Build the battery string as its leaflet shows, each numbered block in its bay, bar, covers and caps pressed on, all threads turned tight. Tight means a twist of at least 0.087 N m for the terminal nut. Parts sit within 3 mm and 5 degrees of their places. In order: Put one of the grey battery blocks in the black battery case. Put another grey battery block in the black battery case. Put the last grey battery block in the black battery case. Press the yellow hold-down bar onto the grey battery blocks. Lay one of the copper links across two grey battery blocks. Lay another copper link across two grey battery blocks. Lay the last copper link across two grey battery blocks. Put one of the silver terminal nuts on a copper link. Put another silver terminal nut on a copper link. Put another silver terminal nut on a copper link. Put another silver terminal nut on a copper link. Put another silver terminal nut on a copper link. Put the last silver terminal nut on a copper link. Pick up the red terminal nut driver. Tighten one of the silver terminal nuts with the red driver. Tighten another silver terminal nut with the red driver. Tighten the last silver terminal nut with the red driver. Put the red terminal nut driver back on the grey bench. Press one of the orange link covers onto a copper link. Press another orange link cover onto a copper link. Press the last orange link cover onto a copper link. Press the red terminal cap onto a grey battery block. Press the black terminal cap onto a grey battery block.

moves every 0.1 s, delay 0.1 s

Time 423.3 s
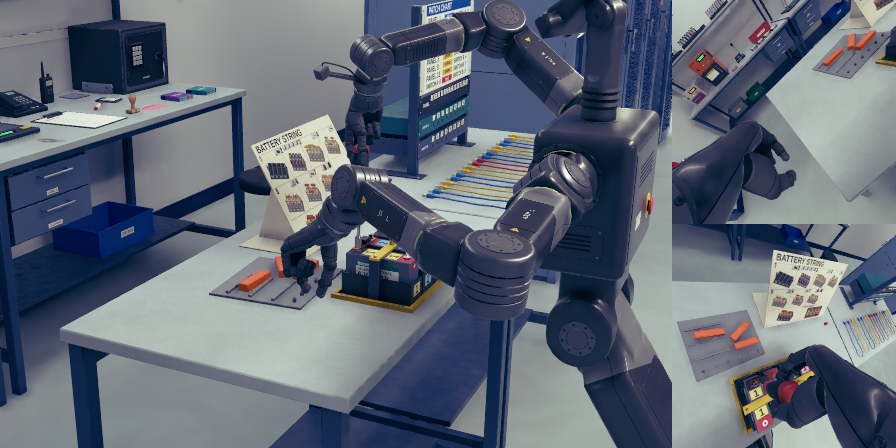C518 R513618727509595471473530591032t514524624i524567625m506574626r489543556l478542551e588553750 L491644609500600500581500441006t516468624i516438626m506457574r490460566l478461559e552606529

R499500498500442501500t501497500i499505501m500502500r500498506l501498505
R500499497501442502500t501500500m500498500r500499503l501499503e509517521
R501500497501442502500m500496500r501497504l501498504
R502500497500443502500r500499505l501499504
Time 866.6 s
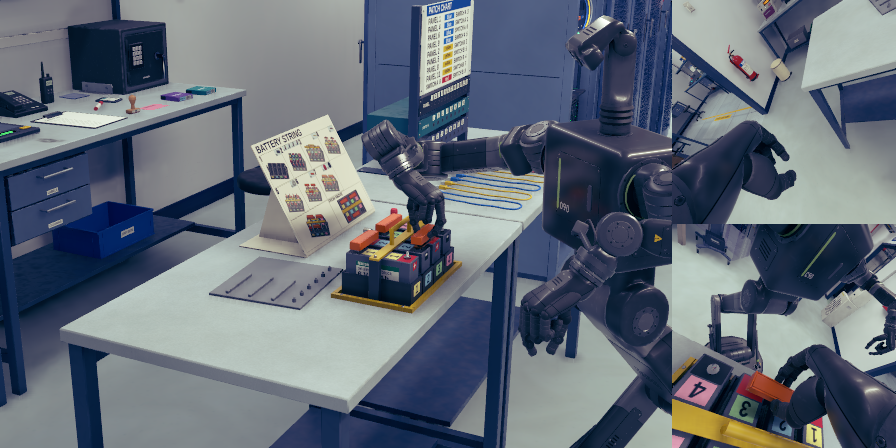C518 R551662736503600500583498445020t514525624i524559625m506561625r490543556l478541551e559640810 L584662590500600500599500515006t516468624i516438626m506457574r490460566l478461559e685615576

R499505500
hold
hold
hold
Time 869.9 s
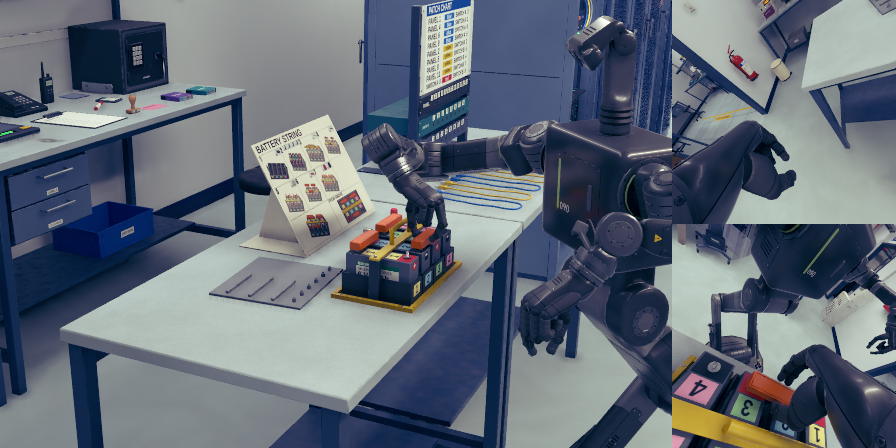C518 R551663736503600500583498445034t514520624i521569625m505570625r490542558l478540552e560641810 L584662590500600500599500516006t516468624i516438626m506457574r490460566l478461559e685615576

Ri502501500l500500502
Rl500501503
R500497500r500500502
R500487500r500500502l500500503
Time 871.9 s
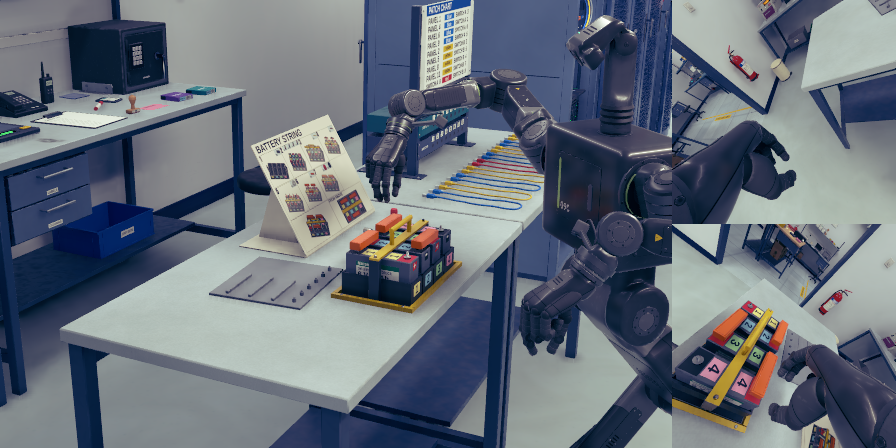C518 R532653778500600498442498419040t515519625i524574625m506575625r490541566l479539560e611600838 L585662590500600500599500515006t516468624i516438626m506457574r490460566l478461559e685615576

R483516531501536500500
R483518532501537500500
R484518531500536500500
R484519532500537500500e489487493
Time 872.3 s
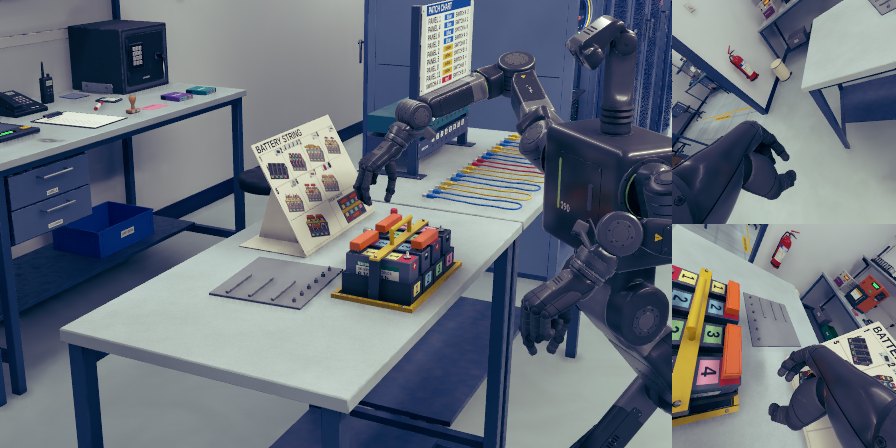C518 R526660791500600499408499460040t515519625i524574625m506575625r490541566l479539560e614589835 L585662590500600500599500515006t516468624i516438626m506457574r490460566l478461559e685615576

R484519531501537500500e486502499
R483519532501536500500e484515504
R483518531501535500500
R485516527501531500500
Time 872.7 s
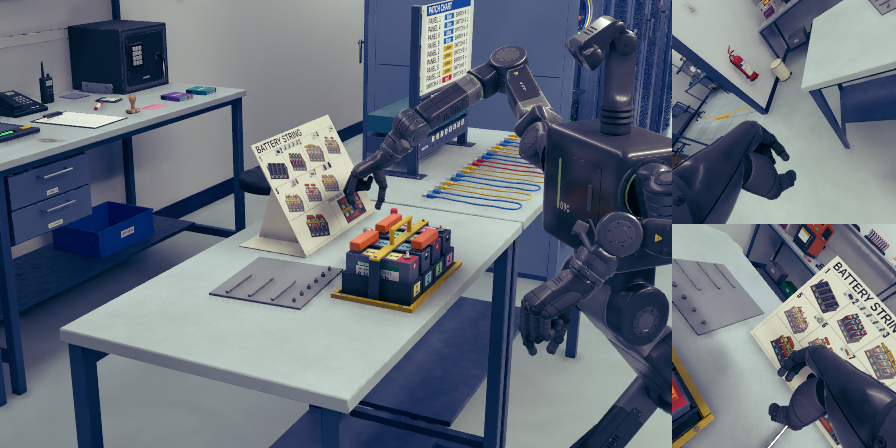C518 R520668805500600499401500512040t515519625i524574625m506575625r490541566l479539560e609588834 L585662590500600500599500515006t516468624i516438626m506457574r490460566l478461559e685615576

R489512520501524500500
R493506510501513500500
R497502503
hold
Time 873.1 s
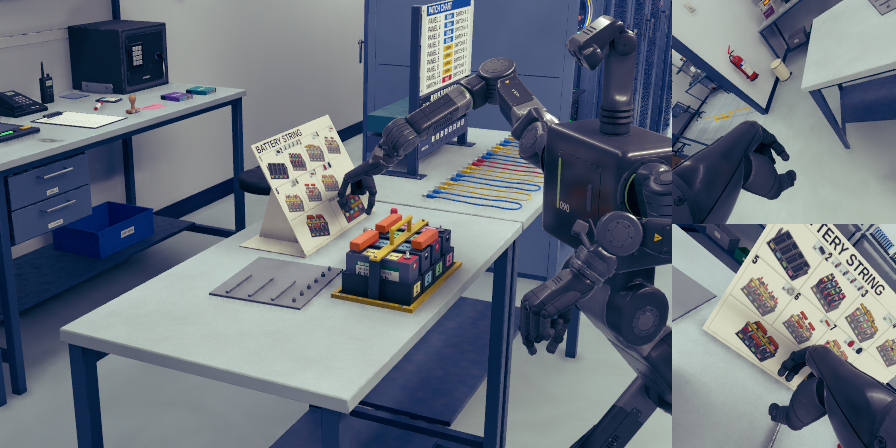C518 R515673814499600500410500544040t515519625i524574625m506575625r490541566l479539560e604595835 L585662590500600500599500515006t516468624i516438626m506457574r490460566l478461559e685615576

hold
hold
hold
R499500498
hold
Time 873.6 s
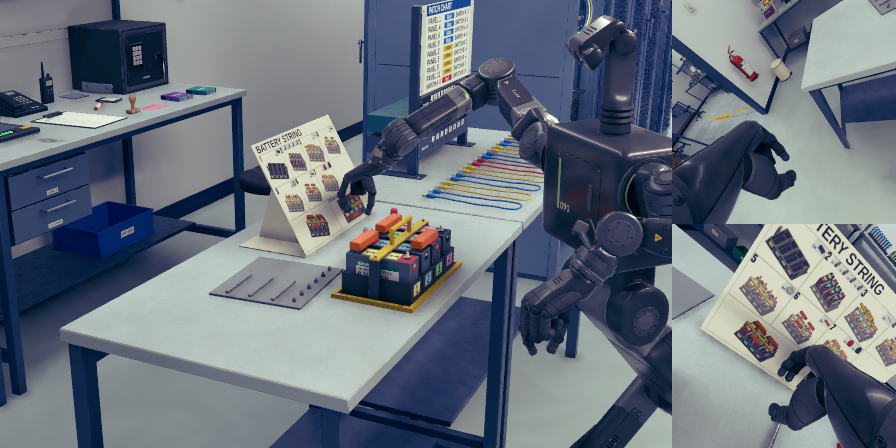C518 R515673814499600500410499545040t515519625i524574625m506575625r490541566l479539560e604595835 L585662590500600500599500515006t516468624i516438626m506457574r490460566l478461559e685615576

R499500498
hold
hold
B499499500
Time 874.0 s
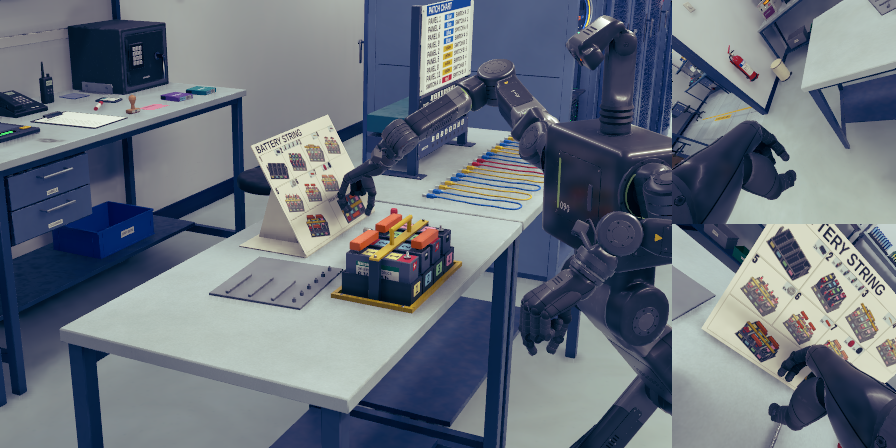C518 R515673814499600500410499545040t515519625i524574625m506575625r490541566l479539560e603596835 L585662590500600500599500515006t516468624i516438626m506457574r490460566l478461559e685615576

B495495500
B487487500
R500500502 B476477500
B467469500
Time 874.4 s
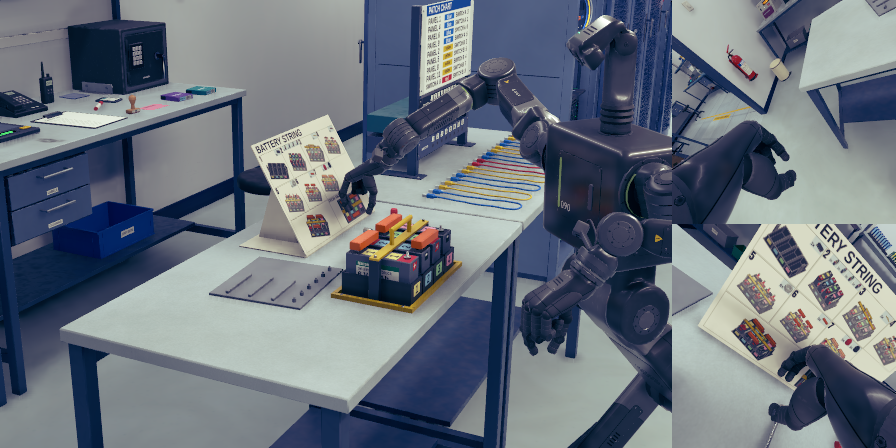C518 R517673817500600501410499544040t515519625i524574625m506575625r490541566l479539560e605596838 L586663593500600501599499515006t516468624i516438626m506457574r490460566l478461559e687615579

B461463500
B457458500
B454456501
B455457501
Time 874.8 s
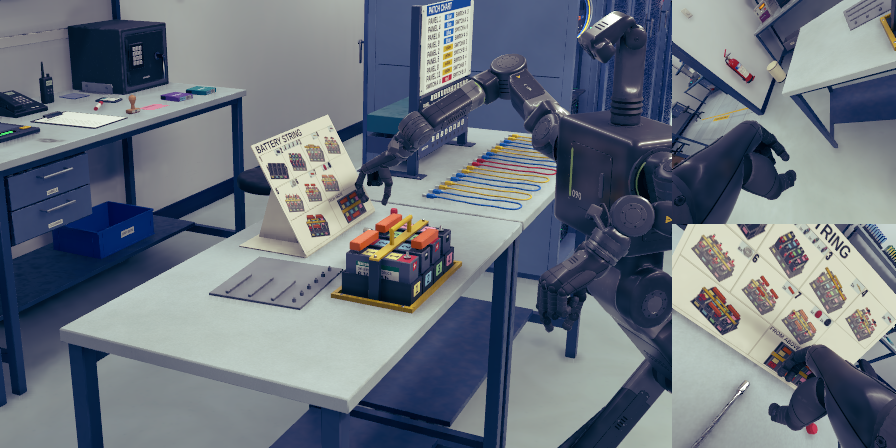C518 R528673839499600500410499545040t515519625i524574625m506575625r490541566l479539560e615596858 L598662616500600500599500515006t516468624i516438626m506457574r490460566l478461559e697615599

B458460500
B464465500
B471471500
B480480500
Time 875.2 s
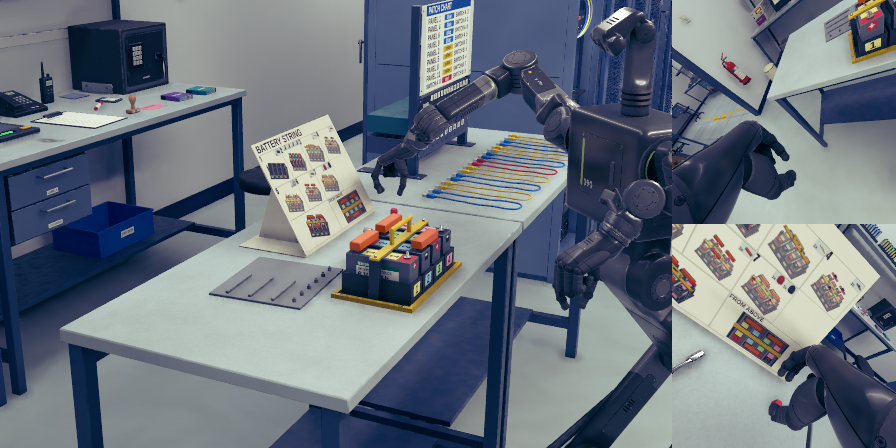C518 R540673860499600500410499544040t515519625i524574625m506575625r490541566l479539560e626596880 L609661637500600500599500516006t516468624i516438626m506457574r490460566l478461559e708615621

B489490500
hold
hold
hold
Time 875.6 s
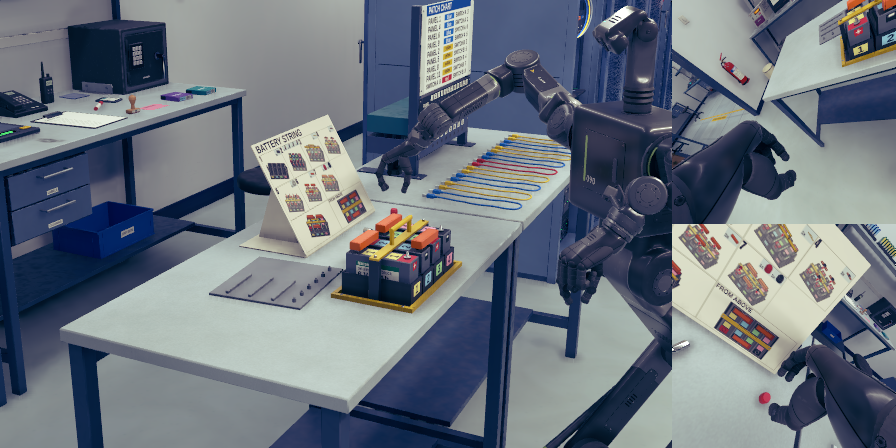C518 R542673865500600500410500544040t515519625i524574625m506575625r490541566l479539560e630596887 L611662641500600500599500516006t516468624i516438626m506457574r490460566l478461559e712615628

hold
hold
hold
hold
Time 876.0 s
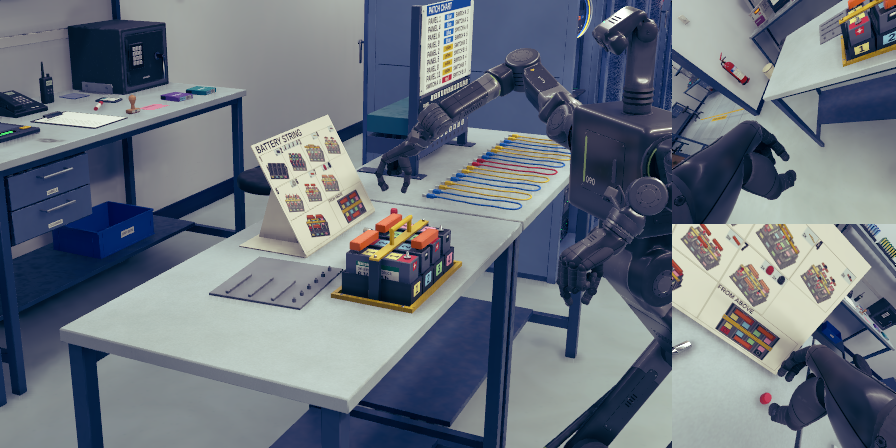C518 R542673865499600500410499544040t515519625i524574625m506575625r490541566l479539560e630596886 L612662641500600500599500516006t516468624i516438626m506457574r490460566l478461559e712615628

hold
R499500499t500501500m500499500
R499505499i500499500
R500511500
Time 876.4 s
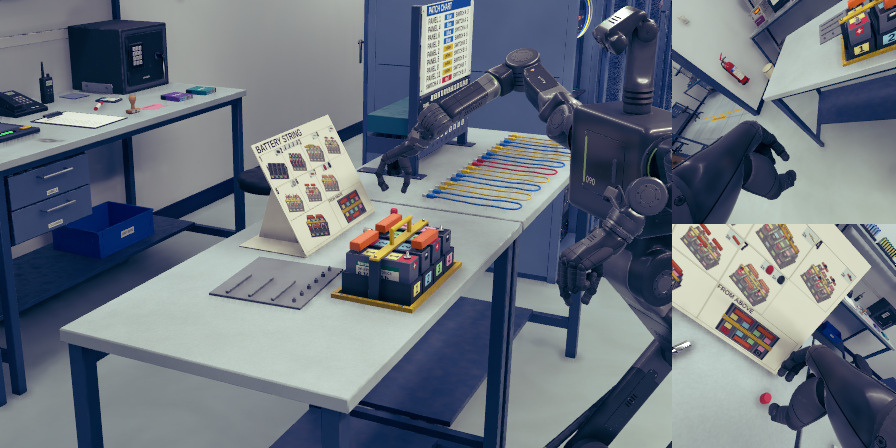C518 R542673865499600500410499544040t515519625i524574625m506574625r490541566l479539560e630596886 L612662641500600500599500516006t516468624i516438626m506457574r490460566l478461559e712615628

R500513501
R499511500500501499500
R499506500
R499502499500500500500
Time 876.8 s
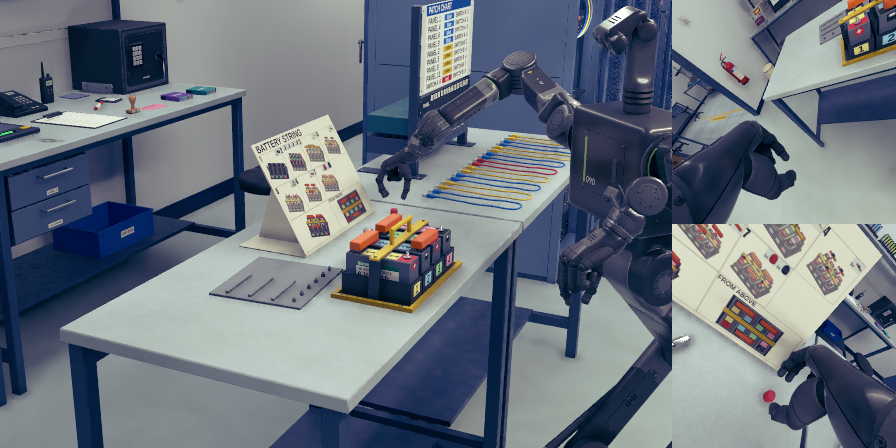C518 R542678865500600500411500545039t515520625i524573625m506574625r490541566l479539560e629598887 L612662641500600500599500516006t516468624i516438626m506457574r490460566l478461559e712615628

hold
hold
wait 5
R500506502
R501512504
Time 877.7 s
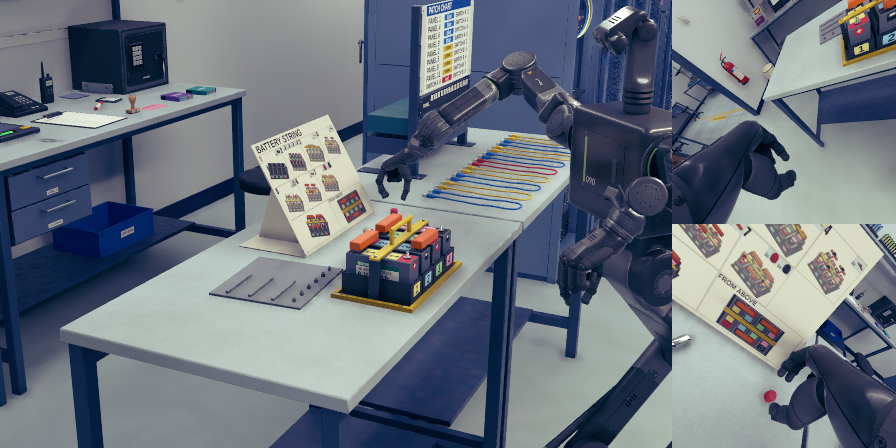C518 R542679865500600500411500545039t515520625i524573625m506574625r490541566l479539560e628598887 L612662641500600500599500516006t516468624i516438626m506457574r490460566l478461559e712615628

R501515504
R500514503
R499513501
R499512500
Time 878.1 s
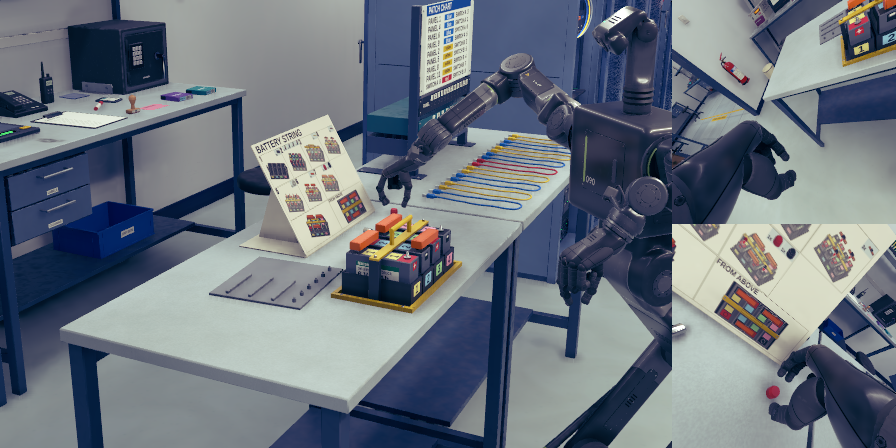C518 R542685867500600500411500545039t515520625i524573625m506574625r490541566l479539560e627600887 L612662641500600500599500516006t516468624i516438626m506457574r490460566l478461559e712615628

R499512499
R499511499
hold
hold
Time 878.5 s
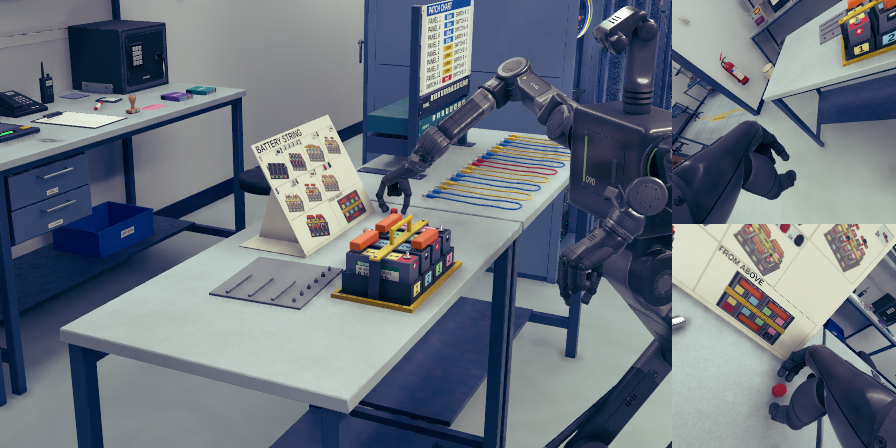C518 R542690867500600500411500545039t515520625i524573625m506574625r490541566l479539560e626602887 L612662641500600500599500516006t516468624i516438626m506457574r490460566l478461559e712615628

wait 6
Rt500506500i500496500m500495500
hold
Ri500496500m500495500
Rt500505500i500496500m500495500
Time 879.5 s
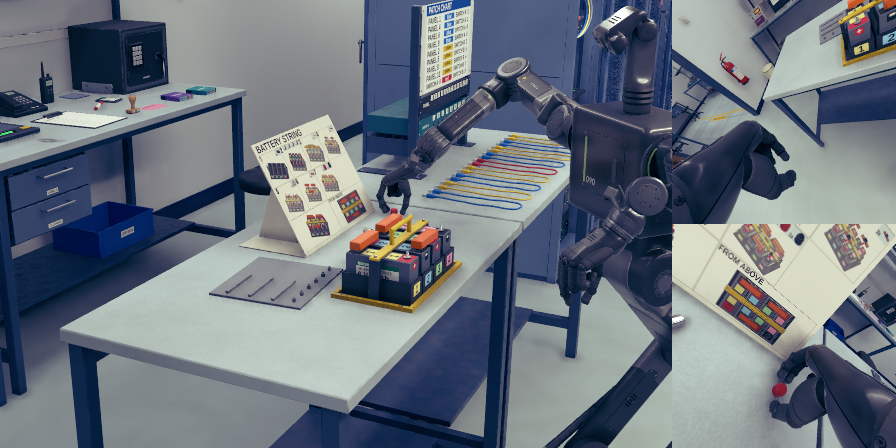C518 R542690867500600500411500545031t515524625i524570625m506570625r490541566l479539560e626602887 L612662641500600500599500516006t516468624i516438626m506457574r490460566l478461559e712615628

Rt500505500i500496500m500495500
Rt500505500i500496500m500495500
Rt500505500i500496500m500495500
Rt500505500i500496500m500495500
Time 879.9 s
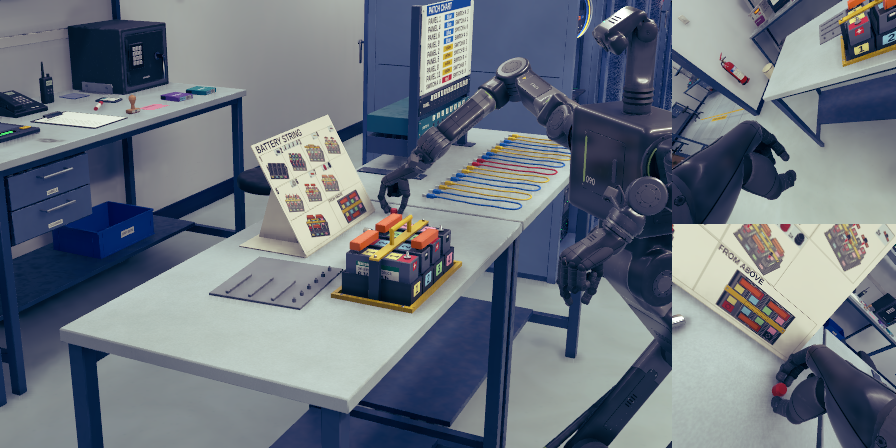C518 R542690867500600500411500545020t515530625i524566625m506564626r490541566l479539560e626602887 L612662641500600500599500516006t516468624i516438626m506457574r490460566l478461559e712615628

Rt500505500i500496500m500495500
Rt500500499i500496500m500499499
R499500500i500495500
Rt500507498i500499499m500496498
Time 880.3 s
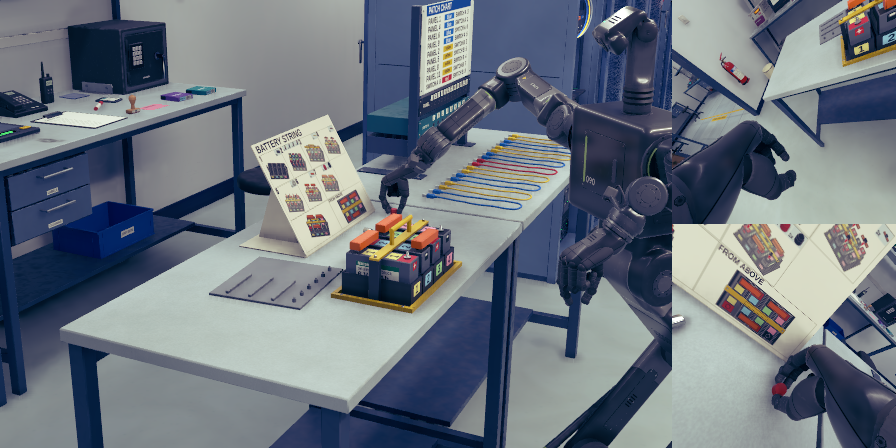C518 R542690867500600500411500545015t515532625i524561625m506561626r490541566l479539560e626602887 L612662641500600500599500516006t516468624i516438626m506457574r490460566l478461559e712615628

Rt501513497i499499499m500494498r500500498l500500498
Rt501515497i499498499r500500497
Rt501512497i499496499m500493498l501500497
Rr500500497
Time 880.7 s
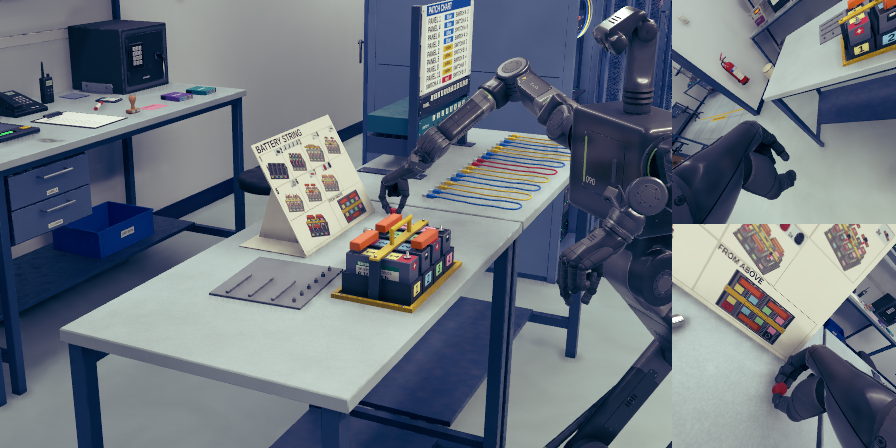C518 R542690867500600500411500545013t515534624i523562625m506561626r490541565l479539558e626602887 L612662641500600500599500516006t516468624i516438626m506457574r490460566l478461559e712615628

Rr500500497l501500497
hold
Rr500500497l500500498
R500492499l500500498
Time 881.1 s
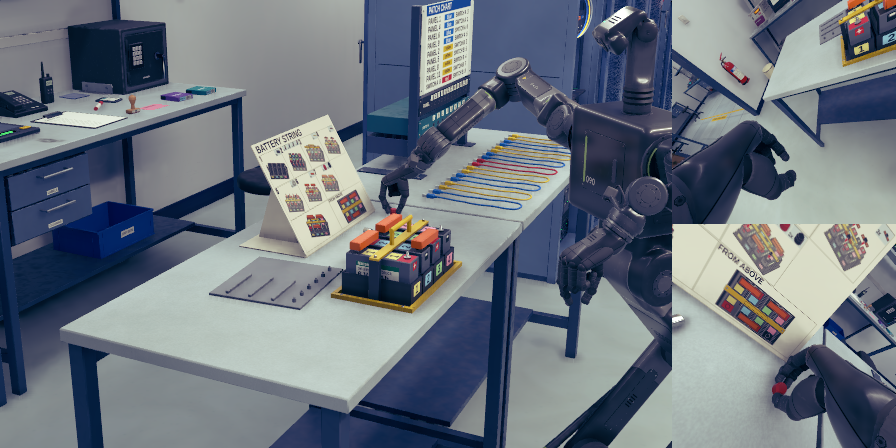C518 R542690867500600500411500545012t516534625i523561625m506561626r491540561l479539555e626602887 L612662641500600500599500516006t516468624i516438626m506457574r490460566l478461559e712615628

R500480499r499500497l500500498
R499471489
R498470470r500501498l500501498
R498473454
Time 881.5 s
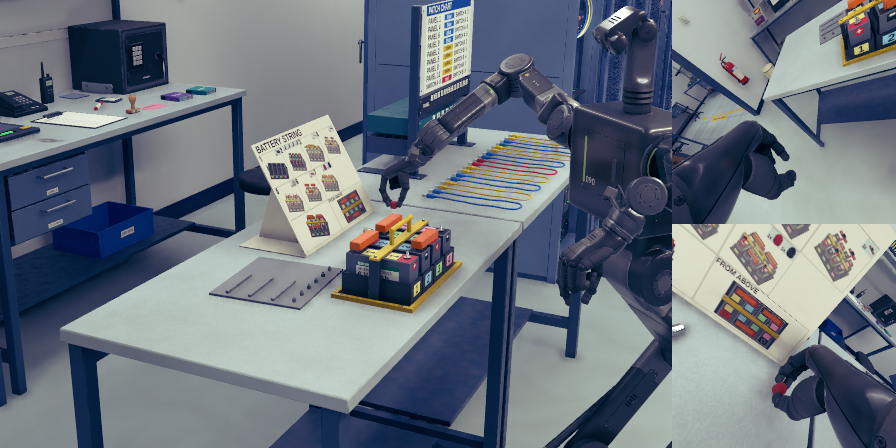C518 R542683865500600500411500545012t516534625i523561625m506561626r490540558l479539553e627599887 L612662641500600500599500516006t516468624i516438626m506457574r490460566l478461559e712615628

R498478444
R498482439500500499500t500513496i499494498m500492496r499501499l500501499
R498482438t500514496i499493498m500491496
R497482439t500515495r499501499
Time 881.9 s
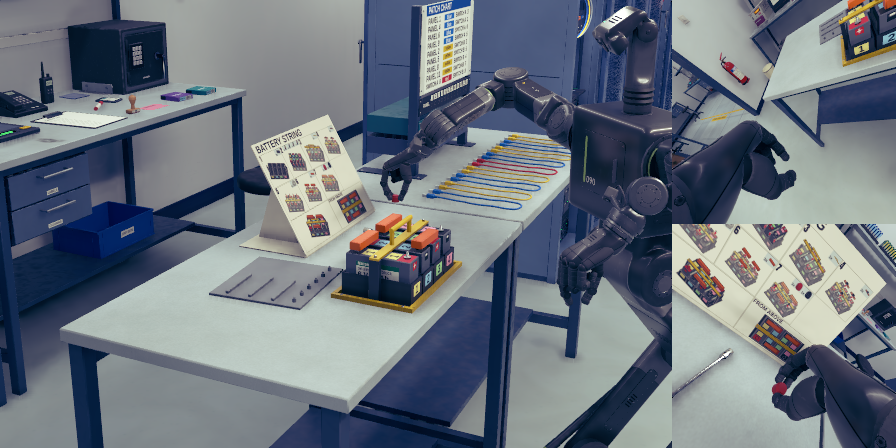C518 R542673843500600500411500545012t516534625i523561625m506561626r490541557l479541551e620611887 L612662641500600500599500516006t516468624i516438626m506457574r490460566l478461559e712615628

R498482439r500502499l500501500e447571464
R498482437e443557452
R498481435e443532447
R498483440e450500454
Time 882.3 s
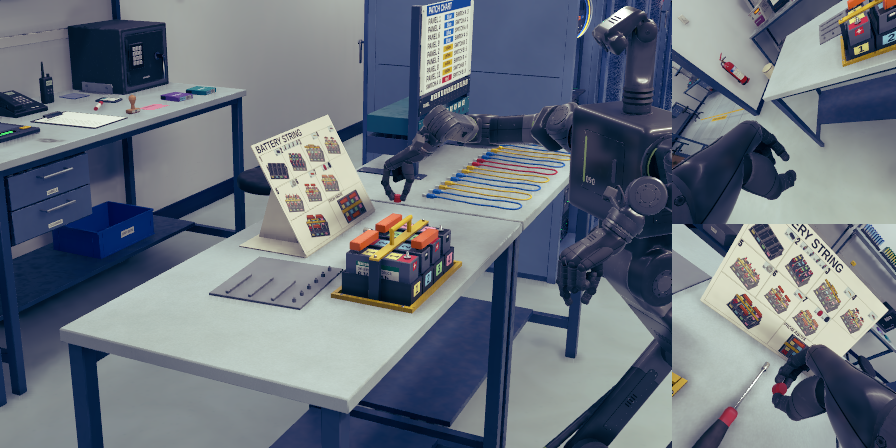C518 R541665818500600500411500545012t515534625i524561625m507561626r490543556l478542551e599639874 L612662641500600500599500516006t516468624i516438626m506457574r490460566l478461559e712615628

R498484446500500500500e458475464
R499485452e465464469
R499484451e468460464
R499482444e468459454
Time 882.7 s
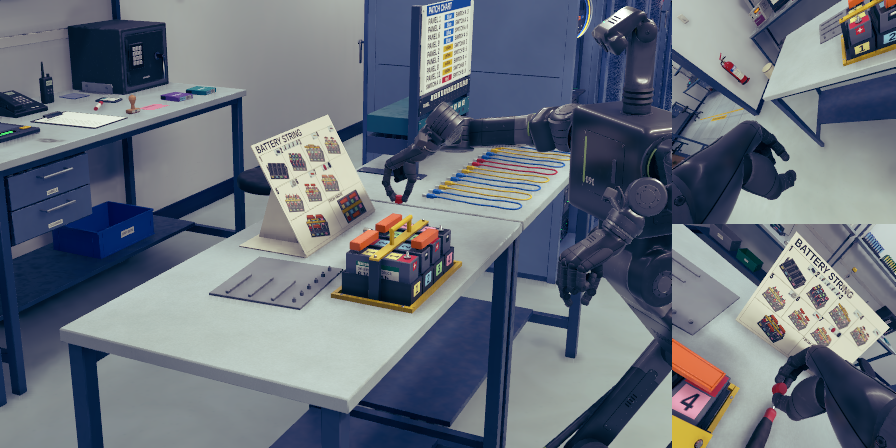C518 R541659794500600500411500545012t515534625i524561625m507561626r490543556l478542551e581633857 L611662641500600500599500516006t516468624i516438626m506457574r490460566l478461559e712615628

R498481440e472460449
R499481438e477464444
R499482438e484460444
R500486438e490457443
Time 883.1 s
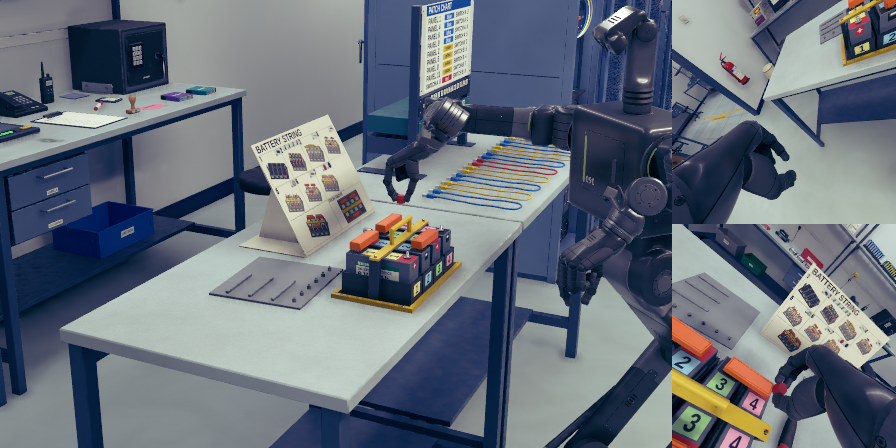C518 R540651769500600500411500545012t515534625i524561625m507561626r490543556l478542551e568616836 L611662641500600500599500516006t516468624i516438626m506457574r490460566l478461559e712615628

R499490438e498455441
R499495437e504459438
R499499439e509468438
R499503439499500500500e510487438
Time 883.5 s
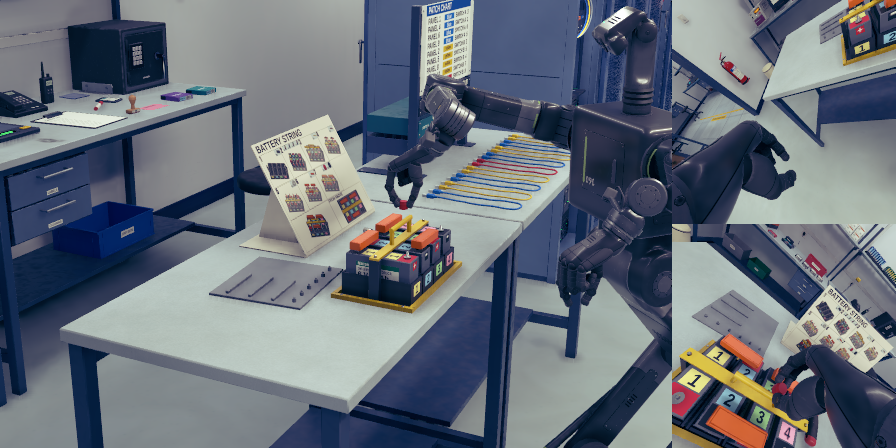C518 R539647743500600501411500545012t515534625i524561625m507561626r490543556l478542551e567598810 L611662641500600500599500516006t516468624i516438626m506457574r490460566l478461559e712615628

R499514443e509506441
R499525450
R499528467
R500525484
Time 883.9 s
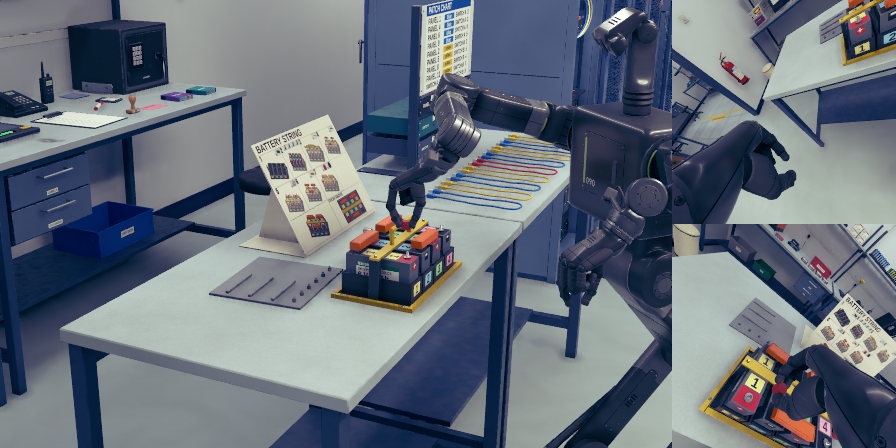C518 R539653718501600501411500546012t515534625i524561625m507561626r490543556l478542551e571598785 L611662641500600500599500516006t516468624i516438626m506457574r490460566l478461559e712616628

R500515495t501513496i499495498m499492497
Rt501511497i500496499m499493498
R501500501
hold
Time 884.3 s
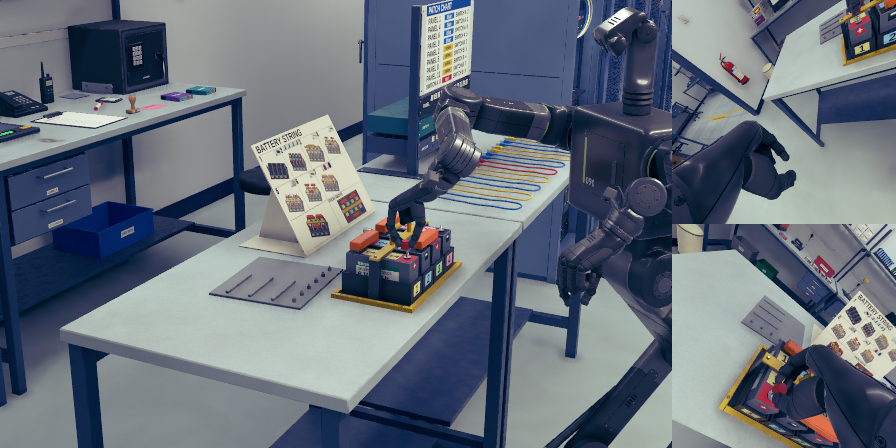C518 R538660713500600500411500545012t515534625i524561625m506561626r490543556l478542551e571602780 L611662641500600500599500516006t516468624i516438626m506457574r490460566l478461559e712616627

Rt500511497m500493497
hold
R501499503
hold
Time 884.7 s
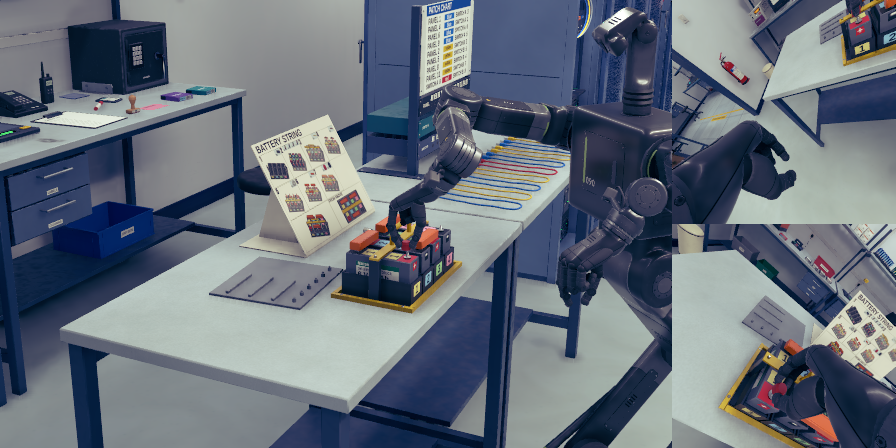C518 R539660713500600500411500545012t516533625i524561625m506561626r490543556l478542551e571603780 L611662641500600500599500516006t516468624i516438626m506457574r490460566l478461559e712616628

hold
hold
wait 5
R501501501502500498500
R502504501504500496500
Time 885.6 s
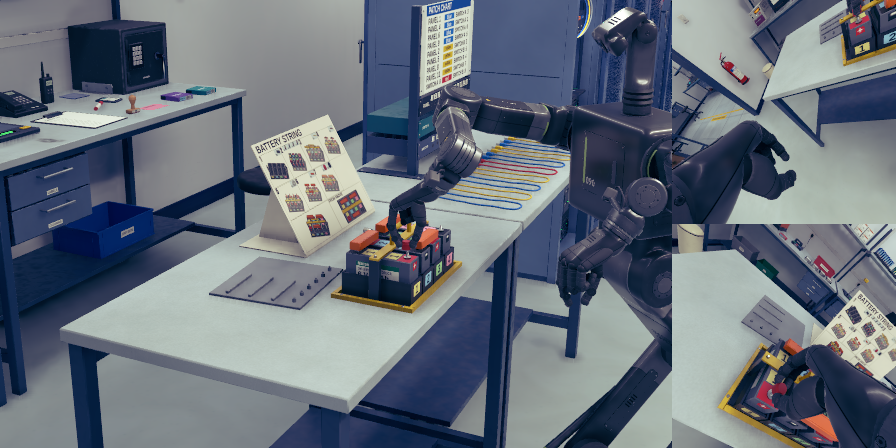C518 R539660714500600500411500545012t516533625i524561625m506561626r490543556l478542551e571603781 L611662641500600500599500516006t516468624i516438626m506457574r490460566l478461559e712616628

R502505500
R501504501501500499500
hold
R500500502
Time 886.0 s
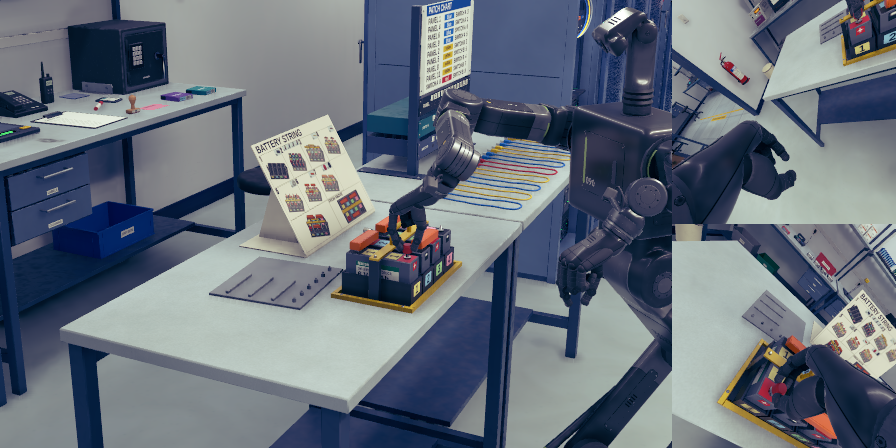C518 R539662713504600504411502545012t516533625i524561625m506561626r490543556l478542551e572604779 L611662641500600500599500516006t516468624i516438626m506457574r490460566l478461559e712616628

hold
hold
R501502501t501515495i498494498m499491496
R501505501t501516495
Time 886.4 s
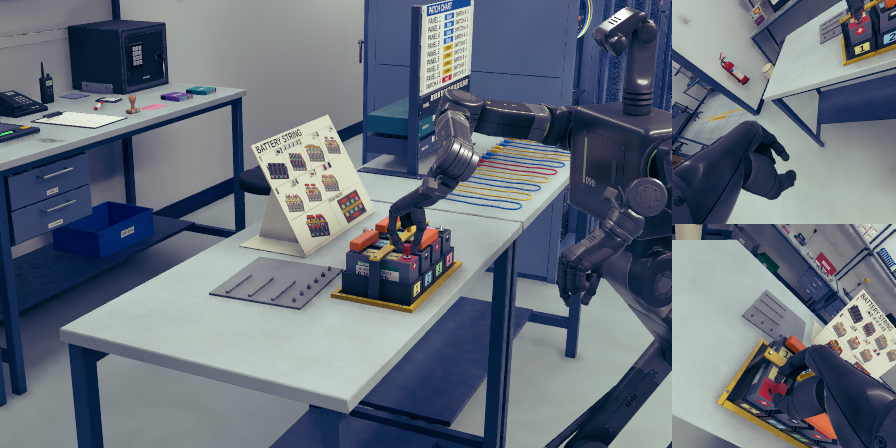C518 R539662714504600504411502545012t516533625i524561625m507561626r490543556l478542551e571604779 L611662641500600500599500516006t516468624i516438626m506457574r490460566l478461559e712616627

R500507501
R500507501
R500507502
R501509502t501518494i499493497m500491496
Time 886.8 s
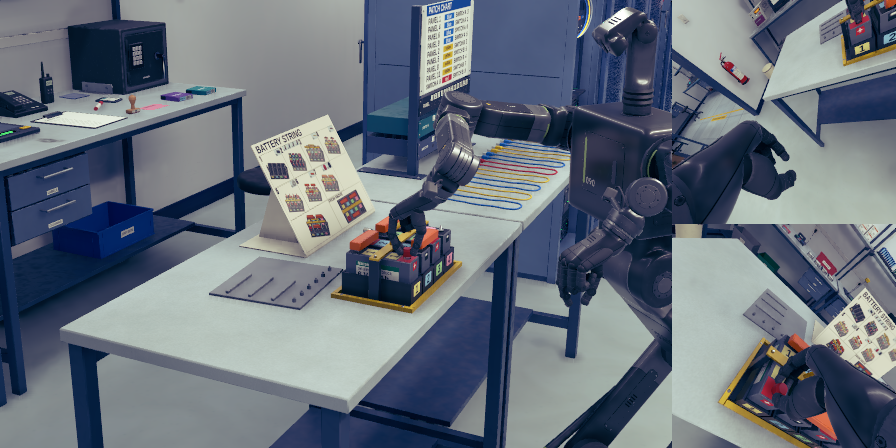C518 R539664713504600504411502545012t516534625i523560625m506560626r490543556l478542551e571605778 L611662641500600500599500516006t516468624i516438626m506457574r490460566l478461559e712616627

Rt501520493i499492497m500490496
Rt501522492i499491497m500489496
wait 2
R500504502
R500501502
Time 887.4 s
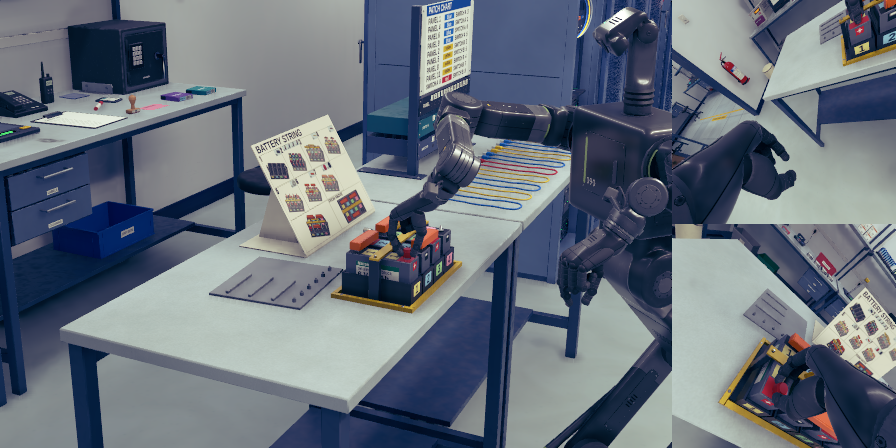C518 R539665713503600504411501545011t516534625i524560625m506560625r490543556l478542551e571606778 L612662641500600500599500516006t516468624i516438626m506457574r490460566l478461559e712616627

R500498502
R500496502500500499500
R500496502
Rt500520493i498492497m499490495
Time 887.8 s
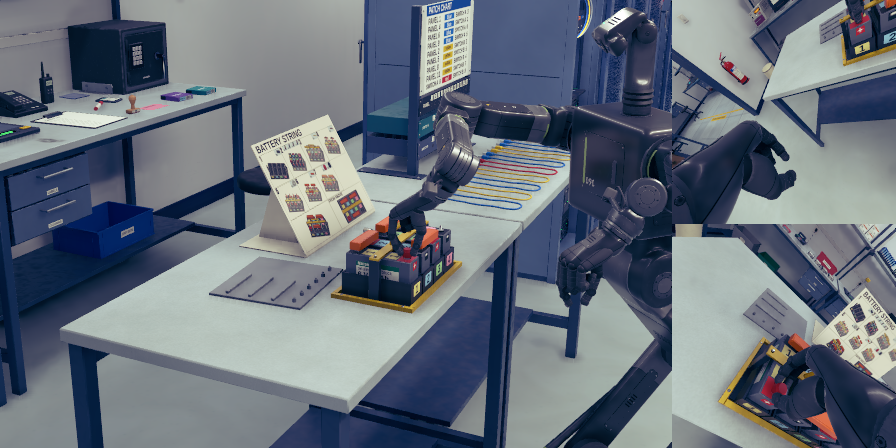C518 R539664713505600504411502545011t516534625i524560625m506560626r490543556l478542551e571606779 L611662641500600500599500516006t516468624i516438626m506457574r490460566l478461559e712616627

Rt500522492m499489495
hold
Rt500517494i499493498m500492496
Rt500506499i500498500m500497499
Rt500499500i500501500m500501500
Rt500499500i500501500m500501500
Rt500499500i500502500m500502500
Rt500499500i500502500m500503500
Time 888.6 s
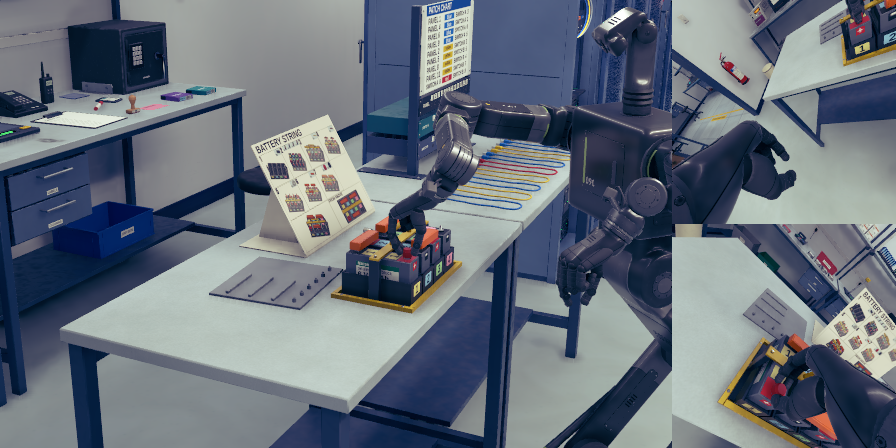C518 R539664714505600504411502545015t516531625i524561625m506561626r490543556l478542551e571605779 L611662641500600500599500516006t516468624i516438626m506457574r490460566l478461559e712616627

Rt500495499i500506500m500506500r500499501l500499501
Rt499489498i500511500m500510499r500500503l500500503
Rt499490499i500510500m500509499r500499504l500499504
Rt499494500i500505500r500497505l501498506
